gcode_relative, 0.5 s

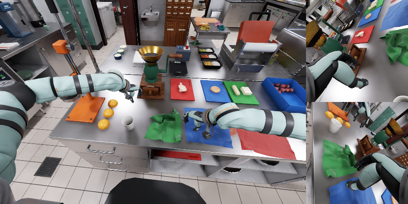R 401 -139 1001, 0 1 -100, 78 62 0, 42, tips 13 12 105, 18 66 106, 4 67 105. L 541 149 1012, 0 0 -100, -85 53 0, 42, tips 13 -12 105, 18 -67 105, 3 -67 105. Base. Head 6 46. Camera 89 8 1488, 67 7 -74, 10 -100 0

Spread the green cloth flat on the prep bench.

T1 G91 G1 X-0.1 Y0.2 Z-37.4 A0.0 B0.0 C0.0 S41.7
T2 G91 G1 X0.5 Y-0.6 Z-38.9 A0.0 B0.0 C0.0 S42.3
